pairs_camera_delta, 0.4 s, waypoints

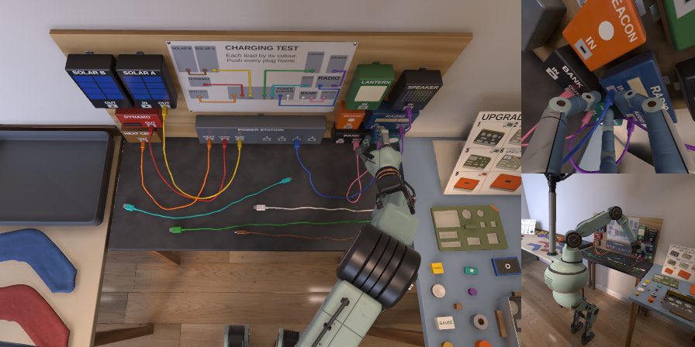R 335 -106 1057, 4 -72 70, 89 -29 -35, 24, tips 0 -21 147, 17 10 147, -17 10 146. Base. Camera 1877, 1 -35 -94

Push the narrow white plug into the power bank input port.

position x=+0 y=+5 z=-4 rotation rx=+0.1 ry=+0.0 rz=+0.0 grip=+1 thumb thumb_x=+0 thumb_y=+0 thumb_z=+0 index index_x=+0 index_y=+1 index_z=+0 middle middle_x=-1 middle_y=+1 middle_z=+0 | base forward=-1 left=+0 turn_left=+0.0
